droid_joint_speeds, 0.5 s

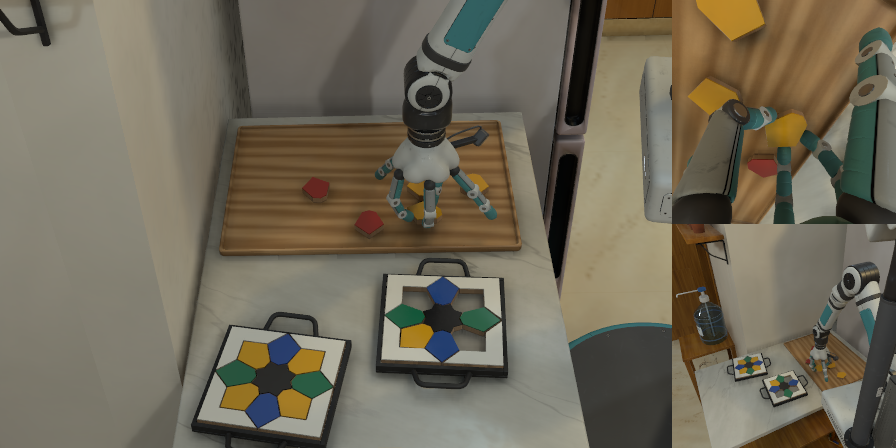R joints -10 32 121 0 26 -59, 494 77 43, 0 0 -100, 35 94 0, 39, tips 0 -27 147, 105 -34 136, 17 22 147, -16 23 147, -105 -34 136. Torso joints 675. Base. Camera 347 1320 1138, 17 -72 -67, -98 -20 -4

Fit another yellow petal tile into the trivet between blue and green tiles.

[-0.37, -0.06, -0.09, 0.00, 0.15, 0.82, 0.85, 0.000, 0.000, 0.000, 0.003, 0.000, -0.003, 0.000, 0.000, 0.000, 0.000, 0.000, 0.000, 0.006, 0.002, 0.003, 0.000, 0.000, 0.000, 0.000]
